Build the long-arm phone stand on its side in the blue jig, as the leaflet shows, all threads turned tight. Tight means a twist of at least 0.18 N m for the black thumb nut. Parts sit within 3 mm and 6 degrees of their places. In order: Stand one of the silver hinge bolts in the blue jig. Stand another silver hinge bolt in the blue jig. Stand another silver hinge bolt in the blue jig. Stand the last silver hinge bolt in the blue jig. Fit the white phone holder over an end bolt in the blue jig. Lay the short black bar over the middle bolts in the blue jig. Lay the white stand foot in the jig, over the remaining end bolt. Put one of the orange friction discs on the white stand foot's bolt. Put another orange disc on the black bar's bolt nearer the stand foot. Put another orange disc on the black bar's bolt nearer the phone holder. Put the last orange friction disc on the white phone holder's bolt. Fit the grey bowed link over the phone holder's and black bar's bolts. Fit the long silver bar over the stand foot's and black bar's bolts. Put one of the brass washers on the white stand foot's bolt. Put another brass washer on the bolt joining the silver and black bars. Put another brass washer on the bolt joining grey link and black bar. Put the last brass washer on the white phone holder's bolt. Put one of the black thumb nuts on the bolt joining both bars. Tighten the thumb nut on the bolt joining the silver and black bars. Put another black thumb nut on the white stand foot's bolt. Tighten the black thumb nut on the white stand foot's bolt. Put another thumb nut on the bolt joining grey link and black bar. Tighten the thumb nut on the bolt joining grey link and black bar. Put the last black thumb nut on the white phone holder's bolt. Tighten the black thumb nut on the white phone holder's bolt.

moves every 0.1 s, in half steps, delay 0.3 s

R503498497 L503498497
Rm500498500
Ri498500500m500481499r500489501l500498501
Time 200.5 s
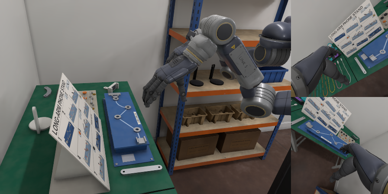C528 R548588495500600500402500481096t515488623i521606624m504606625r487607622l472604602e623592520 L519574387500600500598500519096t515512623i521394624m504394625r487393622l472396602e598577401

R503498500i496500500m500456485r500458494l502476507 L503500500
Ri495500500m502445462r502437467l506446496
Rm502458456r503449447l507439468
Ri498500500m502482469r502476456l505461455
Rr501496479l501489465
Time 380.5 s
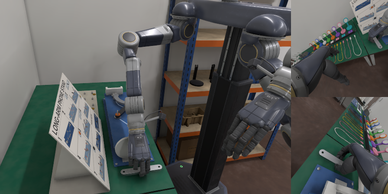C528 R506650391500600500522500402019t515529624i524562625m507563625r491540563l479539557e485558481 L568584355500600500587500550096t515512623i521394624m504394625r487393622l472396602e630596383

R500496503
R500484503r499501497l500501498
R500466503500498500500
R500454503500490500500
R500446503500482500500r500501499l500501499
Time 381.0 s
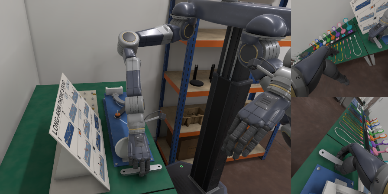C528 R506649391500600500522500402019t515529624i524562625m506563625r491540559l479540553e485557481 L568584355500600500587500550096t515512623i521394624m504394625r487393622l472396602e630596383

R499436510500466500500
R495426520500448500500
R489420539500434500500r500502499l500500499
R483418558500426500500
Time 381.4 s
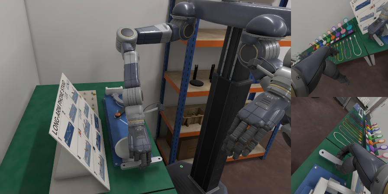C528 R506639391500600500533501405019t515529624i524562625m506563625r490541557l478541552e483554483 L568584355500600500587500550096t515512623i521394624m504394625r487393622l472396602e630596383

R479428575499422499500
R475440585500422497500
R473454594501422499500
R471468598503422500500
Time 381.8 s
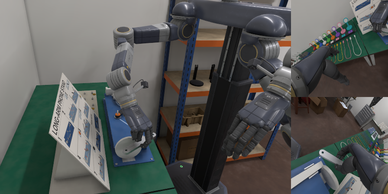C528 R503622401499600500575501434019t515529624i524562625m506563625r490543556l478542551e479554490 L568584355500600500587500550096t515512623i521394624m504394625r487393622l472396602e630596383

R471482601503422500500
R470494602501422501500
R469508604501422501500
R469518601503422500500
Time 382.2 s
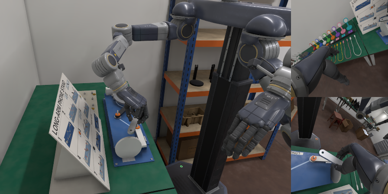C528 R496613423500600499600500495019t515529624i524562625m506563625r490543556l478542551e476551496 L568584355500600500587500550096t515512623i521394624m504394625r487393622l472396602e630596383

R474532586503428500500
R481544569503438500500
R488546546503452500500
R494538522501466501500
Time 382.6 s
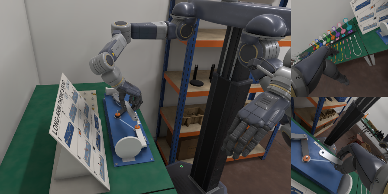C528 R489616444500600499586501550019t515529624i524562625m506563625r490543556l478542551e475550501 L568584355500600500587500550096t515512623i521394624m504394625r487393622l472396602e630596383

R498522509501482501500
hold
hold
hold
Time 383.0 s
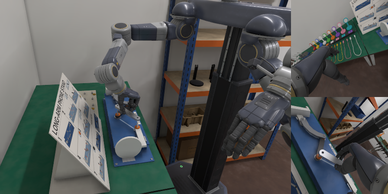C528 R487625450500600500570500572019t515529624i524562625m506563625r490543556l478542551e476552500 L568584355500600500587500550096t515512623i521394624m504394625r487393622l472396602e630596383

R503504503
R503508503500502503500
R503510503
R503508503
R501506501
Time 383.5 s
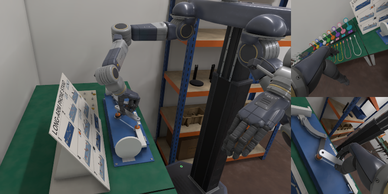C528 R487625450500600500570500572019t515529624i524562625m506563625r490543556l478542551e476552499 L568584355500600500587500550096t515512623i521394624m504394625r487393622l472396602e630596383

R500506503
R500506503
R500506503
R501504501
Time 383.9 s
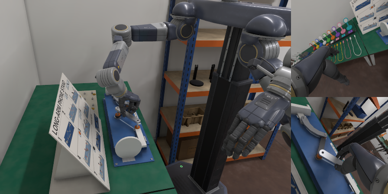C528 R488627450499600500570500571019t515529624i524562625m506563625r490543556l478542551e476553499 L568584355500600500587500550096t515512623i521394624m504394625r487393622l472396602e630596383

hold
hold
hold
R500508503
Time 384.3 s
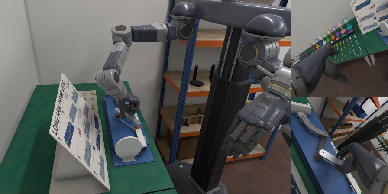C528 R488629450499600500570500571019t515529624i524562625m506563625r490543556l478542551e476554499 L568584355500600500587500550096t515512623i521394624m504394625r487393622l472396602e630596383

R500516503
R502518504
R500514503t502517495i499491497m500493497
Rt501506499i500497499m500497499
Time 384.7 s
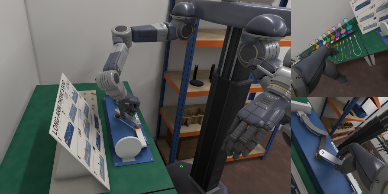C528 R488631450499600500570500571019t515529624i524562625m506563625r490543556l478542551e476555498 L568584355500600500587500550096t515512623i521394624m504394625r487393622l472396602e630596383

Rt500499500i500501500m500501500
Rt500498500i500502500m500502500
Rt500497500i499503500m500503500
Rt500496500i500504500m500504500
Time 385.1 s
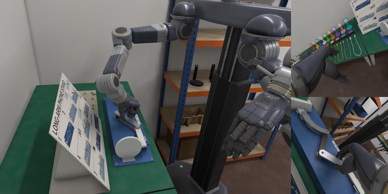C528 R487633450499600500570500571021t515528625i524563626m506564625r490543556l478542551e477556498 L568584355500600500587500550096t515512623i521394624m504394625r487393622l472396602e630596383

Rt500496500i500506500m500505500r500498504l501499504
Rt500498500r500499503l500499503
Rr500498507l501498506
Rr500500504l500499503
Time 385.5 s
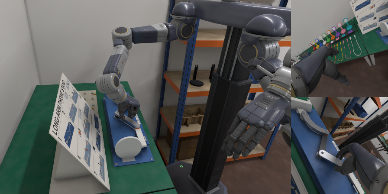C528 R487633450499600500570500571028t515524625i524567626m506567625r490543556l478541551e477556498 L568584355500600500587500550096t515512623i521394624m504394625r487393622l472396602e630596383

Rr500500504l500500503
Rr500500502l500500502
Rr500500502l501499502
Rl501499502
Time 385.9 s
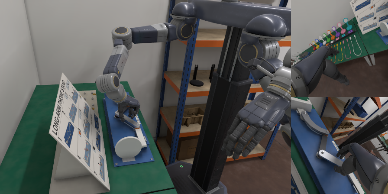C528 R487633450499600500570500571033t515523625i524571626m506570625r490541562l478539557e477556498 L568584355500600500587500550096t515512623i521394624m504394625r487393622l472396602e630596383

Rr500499501
Rr500499501
Rt500497500i499505501m500496498
Rt500486502i497517502m499483487
Rt500474501i494526501m499474467
Rt501470498i494527497m500480462
R500500503t501478497i494518496m501489463r500500501
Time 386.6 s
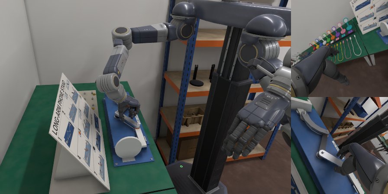C528 R487633450499600500570500571037t515519625i523577627m506564621r490540565l479539559e477556498 L568584355500600500587500550096t515512623i521394624m504394625r487393622l472396602e630596383

Rm501498483
Rm500498493
Rm500500497
hold
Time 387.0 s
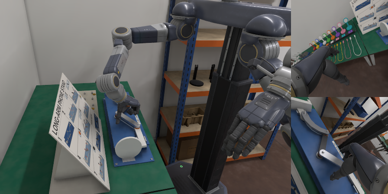C528 R487633450499600500570500571069t515489623i516603625m506544578r490540566l479539559e477556498 L568584355500600500587500550096t515512623i521394624m504394625r487393622l472396602e630596383

R501498501
R500486503500504500500
R496474507500512500500
R484476518499528499500
R472484528499544499500t500508501i500496501
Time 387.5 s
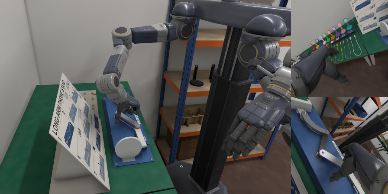C528 R488632450499600500571500571072t515488623i515605624m506544575r490540566l479539559e476556499 L568584355500600500587500550096t515512623i521394624m504394625r487393622l472396602e630596383

R460490539500560500500t500515501i500489501
R453494546500572500500t500515499i500488501
R449498548500578500500t500512494i500487495
R447500550500578500500t500511488i500487488
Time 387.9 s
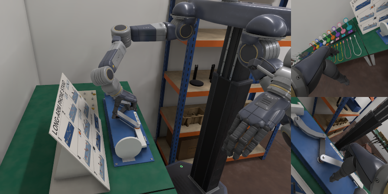C528 R484628453500600500583500555069t516490623i515604624m506544575r490540566l479539559e475555506 L568584355500600500587500550096t515512623i521394624m504394625r487393622l472396602e630596383

R447502550500578500500t500511484i500487483
R447504550499580501500t501511488i501490488
R447508550499580501500t501512493i501490494
R447510550500580500500t501510498i502490499
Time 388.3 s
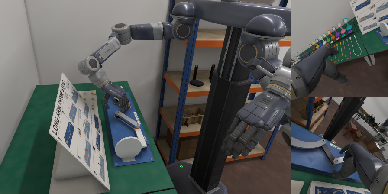C528 R472628463500600501600500500041t516509619i515585620m506544575r490540566l479539559e474556526 L568584355500600500587500550096t515512623i521394624m504394625r487393622l472396602e630596383

R449512548500580500500t500504499i500500499m500500499r500500499
R449516548499578501500t500506498i500498498m500500497r500500498l500501498
R450518547499578501500t500499500i500498500m500500499r499500500l500501500
R450522547500580500500t500499500m500500501r500500501l500500501
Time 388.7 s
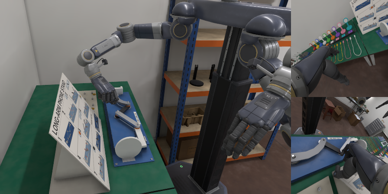C528 R459630475500600501576500435018t517524607i517570608m506544575r490540566l479539559e481558550 L568584356500600500587500550096t515512623i521394624m504394625r487393622l472396602e630596383

R451528545500580500500t500499500i500498500m500500501r500500501l500500501e540514552
R454532542501578501500t500507498i501494497m500500498r500500498l500500498e538516542
R461534538501574501500t500501500i500498499m500500501r500500499l501500500e530508532
R468536530499568501500t501503499i501495499m500500499r500500498l501500499e520498523
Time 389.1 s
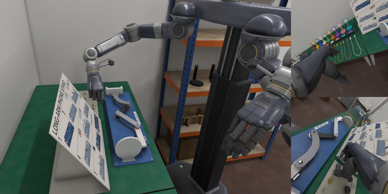C528 R448634484501600500532500405017t517525606i517569608m506544573r490540566l479539559e487560561 L568584356500600500587500550096t515512623i521394624m504394625r487393622l472396602e630596383

R477534522499556501500t500497501i499503502m500500502r500500501l500500501e509494514
R484526515501540501500t500498501l500500501e502492504
R493514507501522501500e497492500
R499504501i500501500r500500501
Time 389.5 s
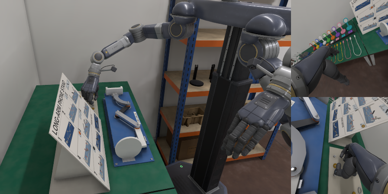C528 R439642492501600500476500403012t517528605i518565606m506543573r490540565l479539559e494562568 L568584356500600500587500550096t515512623i521394624m504394625r487393622l472396602e630596383

hold
hold
hold
hold
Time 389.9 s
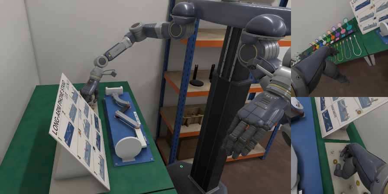C528 R437646494500600500457500410015t517526606i517568608m506543574r490540566l479539559e494561569 L568584356500600500587500550096t515512623i521394624m504394625r487393622l472396602e630596383

R503498500
R504498498
hold
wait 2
R501512501
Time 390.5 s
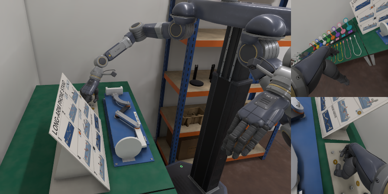C528 R437646494500600500457500410015t517526606i517568608m506543574r490540566l479539560e494560569 L568584356500600500587500550096t515512623i521394624m504394625r487393622l472396602e630596383

R500524503
R501526501
R500522500
R501516499
R501510501499500501500
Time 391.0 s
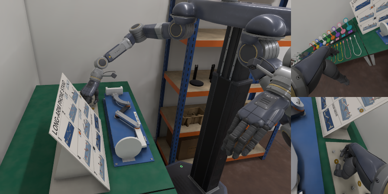C528 R437648494500600500457500410015t517526606i517568608m506543574r490540566l479539560e494563568 L568584356500600500587500550096t515512623i521394624m504394625r487393622l472396602e630596383

R501506501
R501504501
hold
hold
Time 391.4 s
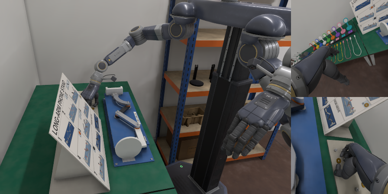C528 R437653494500600500457500409015t517526606i517568608m506543574r490540566l479539560e494566567 L567584356500600500587500550096t515512623i521394624m504394625r487393622l472396602e630596383

Rt500504500i500497501
Rt500505500i500496501
hold
Ri501495500
Ri501495500
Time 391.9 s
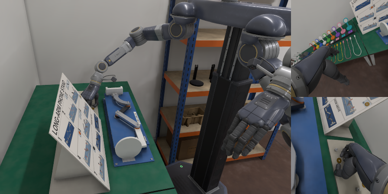C528 R437653494500600500457500410011t517528606i517566607m506543574r490540566l479539560e494566567 L568584355500600500587500550096t515512623i521394624m504394625r487393622l472396602e630596383

Rt500501500i500495500
Rt500502500i500496500
Rt501500500i500499500
Rt501502499i500498499m500500497r500500497l500500498
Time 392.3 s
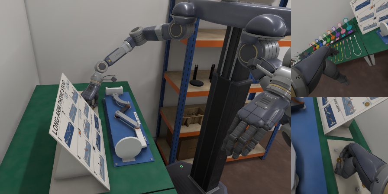C528 R437653494500600500457500410006t517531606i518561607m506543574r490540566l479539560e494566567 L568584356500600500587500550096t515512623i521394624m504394625r487393622l472396602e630596383

hold
Rt501503498i501497499m500500497r500500497l501500497
Rm500500497r500500497
Rm500500497r500500497l501501498
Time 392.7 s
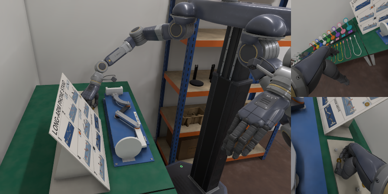C528 R437653494500600500457500410006t517531607i518561607m506543572r490540564l479539558e494566567 L568584356500600500587500550096t515512623i521394624m504394625r487393622l472396602e630596383

Rt500503499i500496499m500500497l500500498
R503496500
R501490501m500501498r500501498l500501498
R500484500
R501480499
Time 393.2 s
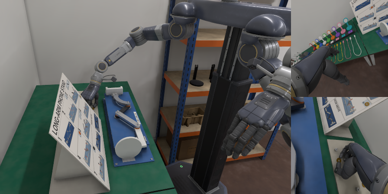C528 R437653494500600500457500410006t518531607i518561608m506543568r490540561l479540555e494566567 L568584356500600500587500550096t515512623i521394624m504394625r487393622l472396602e630596383

R503474500500496500500
R504466498500490500500
R515454489500482500500
R527444479500472500500
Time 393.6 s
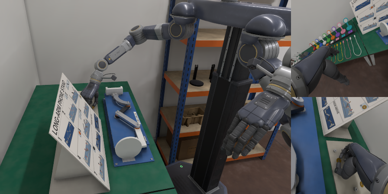C528 R437650494500600500458500409006t518531607i518560608m506544567r490541559l479541553e494563568 L567584356500600500587500550096t515512623i521394624m504394625r487393622l472396602e630596383

R543442461500464500500
R558446447500458500500
R569456438500456500500
R574466435499456499500
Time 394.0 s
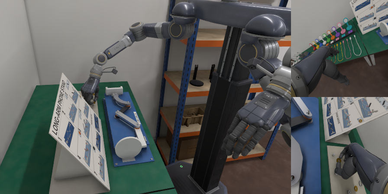C528 R441639491500600500474500404006t518531607i518560608m506544567r490541559l479541553e493558569 L568584356500600500587500550096t515512623i521394624m504394625r487393622l472396602e630596383

R576472434500456497500e476498470
R576478434501456499500e471502461
R577486432500454500500
R576490431500454500500
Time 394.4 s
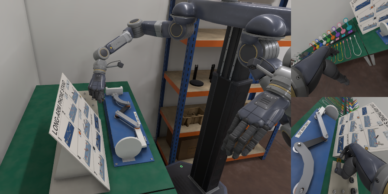C528 R454631478500600500503500400006t518531607i518560608m506544567r490541559l479541553e490555566 L568584356500600500587500550096t515512623i521394624m504394625r487393622l472396602e630596383

R577492432500456500500
R578494431499456499500
R578498431499456499500
R576502434500458500500
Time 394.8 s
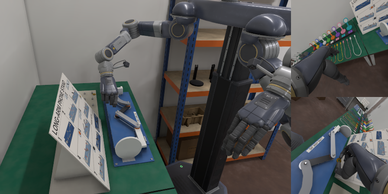C528 R471627463500600501538501407006t518531607i518560608m506544567r490541559l479541553e483555556 L568584356500600500587500550096t515512623i521394624m504394625r487393622l472396602e630596383

R568506440500460500500
R561508447500466500500
R549508461499474499500
R533508473497482500500
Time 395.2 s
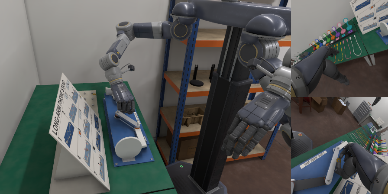C528 R490627446500600501569501428006t518531607i518560608m506544567r490541559l479541553e475557534 L568584355500600500587500550096t515512623i521394624m504394625r487393622l472396602e630596383

R516504488499490501500
Rt499503498i501496498r499501500
R500500503
hold
